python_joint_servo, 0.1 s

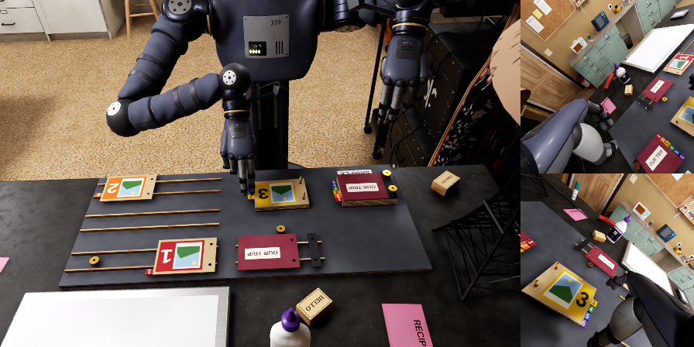R joints 58 28 -64 125 32 -105 71, 472 -63 843, 2 0 -100, 100 3 2, 96, tips 15 -9 124, 24 102 126, 7 103 125, -10 40 66, -21 39 60. L joints 129 57 -107 110 92 -69 40, 528 220 1048, 0 0 -100, -97 25 0, 26, tips 15 -26 124, 24 -67 125, 7 -67 125, -10 -41 66, -21 -39 60. Torso joints 571. Base. Camera 1180 -25 1491, -74 -1 -68, 2 100 -4
right.servo_j([1.014, 0.496, -1.114, 2.188, 0.553, -1.834, 1.247])
right.gripper.move(0.096)
right.move_thumb(0.015, -0.009, 0.124)
right.move_index(0.024, 0.102, 0.126)
right.move_middle(0.007, 0.103, 0.125)
right.move_ring(-0.010, 0.040, 0.066)
right.move_little(-0.021, 0.039, 0.060)
left.servo_j([2.252, 0.987, -1.868, 1.914, 1.608, -1.202, 0.697])
left.gripper.move(0.026)
left.move_thumb(0.015, -0.026, 0.124)
left.move_index(0.024, -0.067, 0.125)
left.move_middle(0.007, -0.067, 0.125)
left.move_ring(-0.010, -0.041, 0.066)
left.move_little(-0.021, -0.039, 0.060)
torso.move(0.571)
base.move(0.000, 0.000, 0.000)

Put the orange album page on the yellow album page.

right.servo_j([0.966, 0.663, -1.047, 2.275, 0.601, -1.773, 1.197])
right.move_thumb(0.014, -0.009, 0.124)
right.move_middle(0.006, 0.103, 0.125)
left.servo_j([2.253, 0.986, -1.868, 1.914, 1.608, -1.203, 0.698])
left.move_thumb(0.015, -0.027, 0.124)
left.move_index(0.024, -0.068, 0.126)
